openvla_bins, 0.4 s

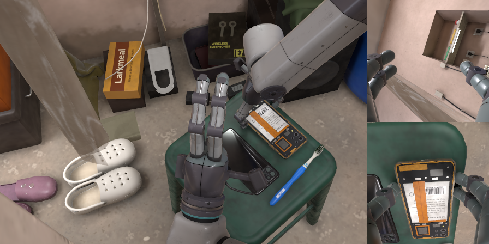R 177 -24 986, 11 48 87, 77 -59 23, 73, tips 0 -47 145, 12 43 147, -12 43 147. L 45 -48 553, 11 -98 -18, 20 -16 97, 90, tips 0 55 145, 12 -53 146, -12 -52 147. Camera 1322, -10 -48 -87

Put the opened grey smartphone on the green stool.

128 128 128 128 128 128 170 128 123 128 128 135 128 128 135 128 128 128 128 128 128 128 182 128 128 128 128 128 128 128 128 128
